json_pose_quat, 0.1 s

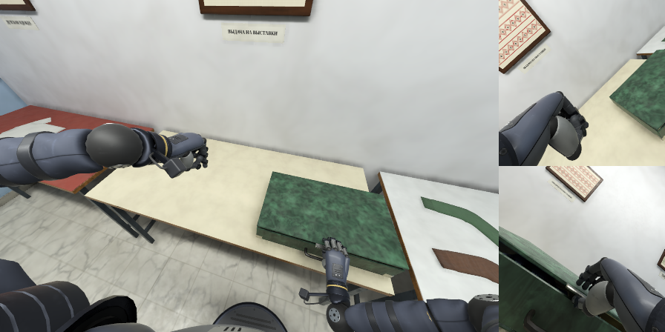R 419 -238 124, 78 -6 -63, 63 -4 78, 19, tips 15 30 125, 21 64 125, 4 64 125, -12 64 122, -27 66 109. L 442 200 478, 24 -9 -97, -90 34 -26, 0, tips 21 -44 81, 17 -47 124, 6 -43 74, -10 -40 66, -22 -39 59. Base. Head 10 45. Camera 131 14 810, 70 12 -71, 17 -99 0
{"right": {"position": [0.419, -0.238, 0.124], "rotation": [0.316, 0.660, 0.615, 0.293], "gripper": 0.019, "thumb": [0.015, 0.030, 0.125], "index": [0.021, 0.064, 0.125], "middle": [0.004, 0.064, 0.125], "ring": [-0.012, 0.064, 0.122], "little": [-0.027, 0.066, 0.109]}, "left": {"position": [0.442, 0.200, 0.478], "rotation": [0.074, -0.565, 0.815, -0.106], "gripper": 0.000, "thumb": [0.021, -0.044, 0.081], "index": [0.017, -0.047, 0.124], "middle": [0.006, -0.043, 0.074], "ring": [-0.010, -0.040, 0.066], "little": [-0.022, -0.039, 0.059]}, "base": [0.000, 0.000, 0.000], "head": [0.173, 0.786]}

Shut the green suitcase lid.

{"right": {"position": [0.416, -0.238, 0.116], "rotation": [0.316, 0.659, 0.614, 0.297], "gripper": 0.017, "thumb": [0.016, 0.032, 0.124], "index": [0.021, 0.063, 0.126], "little": [-0.027, 0.067, 0.110]}, "left": {"thumb": [0.022, -0.044, 0.081], "index": [0.017, -0.047, 0.125]}}
